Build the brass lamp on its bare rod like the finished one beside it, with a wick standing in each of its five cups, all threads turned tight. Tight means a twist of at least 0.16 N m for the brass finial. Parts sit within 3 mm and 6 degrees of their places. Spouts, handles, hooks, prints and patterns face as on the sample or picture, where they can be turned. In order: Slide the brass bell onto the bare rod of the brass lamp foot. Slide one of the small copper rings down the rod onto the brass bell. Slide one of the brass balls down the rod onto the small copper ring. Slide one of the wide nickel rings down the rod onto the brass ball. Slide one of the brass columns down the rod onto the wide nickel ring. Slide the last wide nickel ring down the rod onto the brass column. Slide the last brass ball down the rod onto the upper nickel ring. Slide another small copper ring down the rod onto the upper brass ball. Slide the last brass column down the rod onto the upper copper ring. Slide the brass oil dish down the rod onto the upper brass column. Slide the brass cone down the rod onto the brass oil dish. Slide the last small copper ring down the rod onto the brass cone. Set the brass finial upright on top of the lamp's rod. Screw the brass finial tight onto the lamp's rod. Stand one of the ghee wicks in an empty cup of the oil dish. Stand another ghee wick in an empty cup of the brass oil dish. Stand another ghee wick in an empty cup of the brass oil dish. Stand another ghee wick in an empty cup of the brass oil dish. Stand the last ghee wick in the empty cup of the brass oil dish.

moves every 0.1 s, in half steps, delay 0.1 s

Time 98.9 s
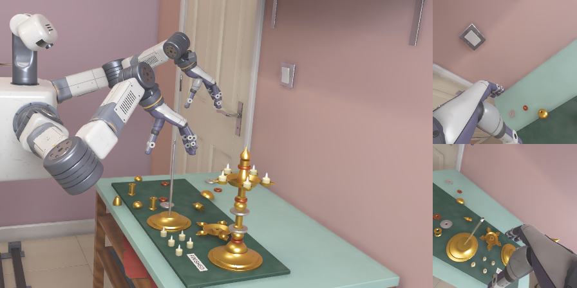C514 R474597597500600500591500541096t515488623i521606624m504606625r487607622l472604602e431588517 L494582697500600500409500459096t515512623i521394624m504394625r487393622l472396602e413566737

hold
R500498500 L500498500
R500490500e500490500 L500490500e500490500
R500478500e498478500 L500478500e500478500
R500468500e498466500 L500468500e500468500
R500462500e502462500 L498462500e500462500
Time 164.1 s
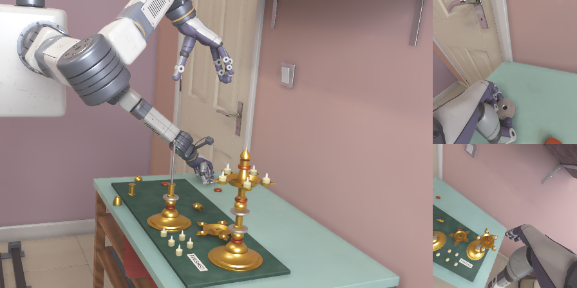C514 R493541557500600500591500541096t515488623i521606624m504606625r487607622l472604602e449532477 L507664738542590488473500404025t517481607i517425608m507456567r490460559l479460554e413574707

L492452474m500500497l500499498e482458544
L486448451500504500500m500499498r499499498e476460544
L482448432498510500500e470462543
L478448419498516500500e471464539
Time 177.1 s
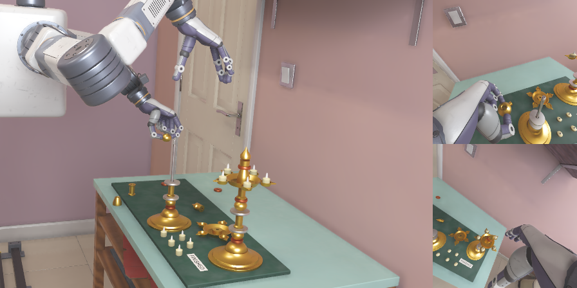C514 R493541557500600500591500541096t515488623i521606624m504606625r487607622l472604602e449533477 L470601641520590461411500453014t517474607i517434608m506455563r490457555l478458550e408543724

L527456430500508500500e559476452
L520472445e546486459
L513492462e532498469
L509506473
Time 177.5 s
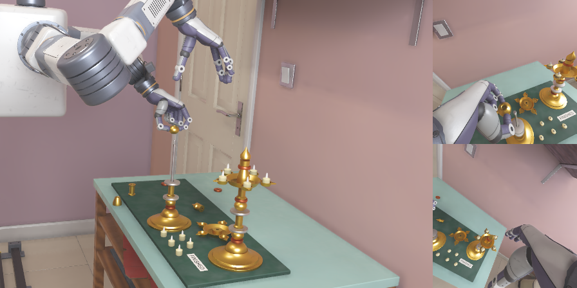C514 R493541557500600500591500541096t515488623i521606624m504606625r487607622l472604602e449532477 L475591626518590461409500459014t517474607i517434608m506455563r490457555l478458550e421537714

L507510485
L503506494
L500502498
hold
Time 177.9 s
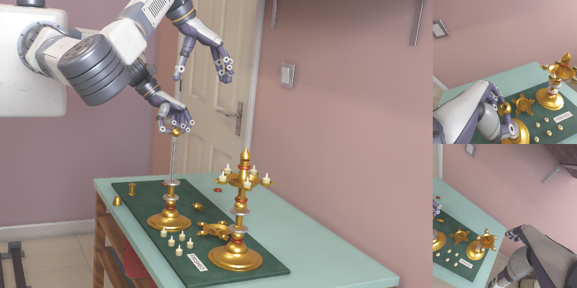C514 R493541557500600500591500541096t515488623i521606624m504606625r487607622l472604602e449532477 L477593622518590460409500458014t518474607i517434608m506455563r490457555l478458550e424539710

hold
hold
L498504500500500502500
L498510500501500506500
L498514500501500506500
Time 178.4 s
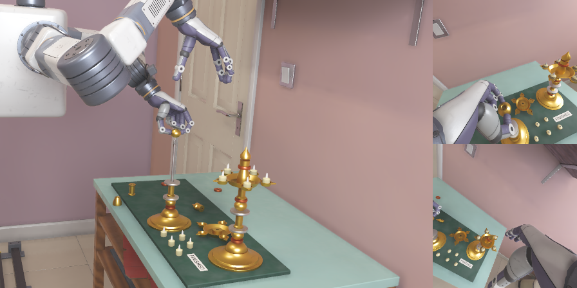C514 R493541557500600500591500541096t515488623i521606624m504606625r487607622l472604602e449532477 L477594622516590460409498458014t518474607i517434608m506455563r490457555l478458550e424539710

L498516500
L498520500
L500524500
L500538500e500518498
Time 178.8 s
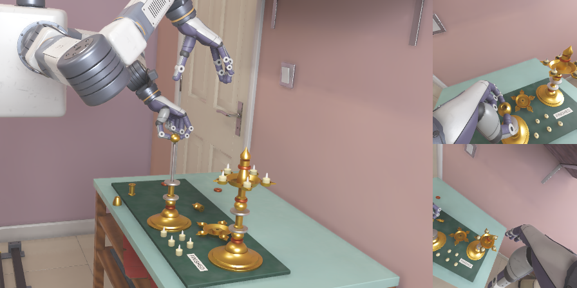C514 R493541557500600500591500541096t515488623i521606624m504606625r487607622l472604602e449532477 L476597622515591461409497458014t518474607i517434608m506455563r490457555l478458550e424541710

L500554500
L500574500
L500586500e495552491
L500586500e495546491
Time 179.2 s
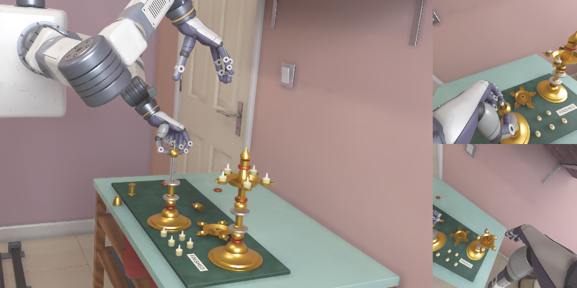C514 R493541557500600500591500541096t515488623i521606624m504606625r487607622l472604602e449533477 L476611622515591461409497458014t518474607i517434608m506455563r490457555l478458550e424548709

L500576500
L498554500
L498536500
L500518502
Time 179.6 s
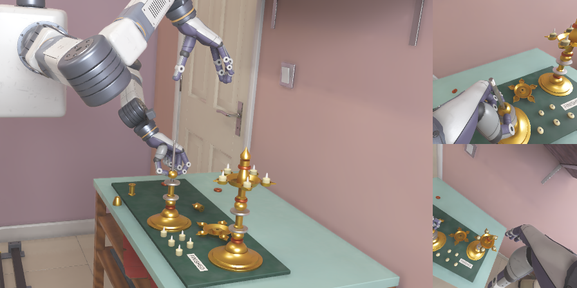C514 R493541557500600500591500541096t515488623i521606624m504606625r487607622l472604602e449533477 L476625622515591460409497459014t518474607i517434608m506455563r490457555l478458550e423558707

L500508502t500494498i501508497
Lt500498499i501503499
L500500500t500501500i500499500
Lt500504501i500497500
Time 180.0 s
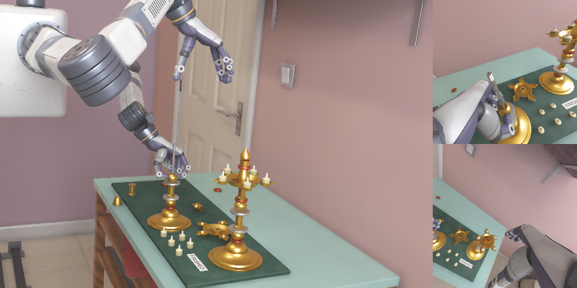C514 R493541557500600500591500541096t515488623i521606624m504606625r487607622l472604602e449533477 L476627622515591460409497458015t518474607i517433608m506455563r490457555l478458550e422559707

Lt499506500i499495500
Lt498509501i499491499m500501505r500502504l500502504
Lt499504499i499494499m500501506r500501503l500501503
Lm500500506r500502507l501502506
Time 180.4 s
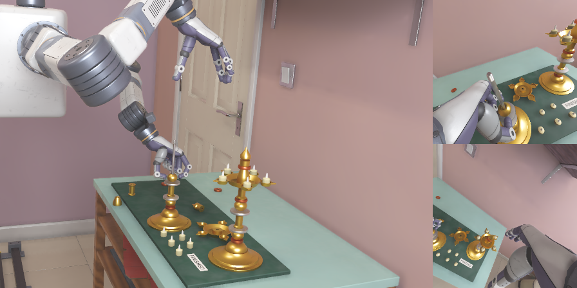C514 R493541557500600500591500541096t515488623i521606624m504606625r487607622l472604602e449533477 L476627622515591461409497458025t516481607i517427608m506456565r490458557l478459552e422559707

Lm500500506r500501504l500501502
Lm500501505l501502503
Lm500501504r500500502l501501503
Lr500500502
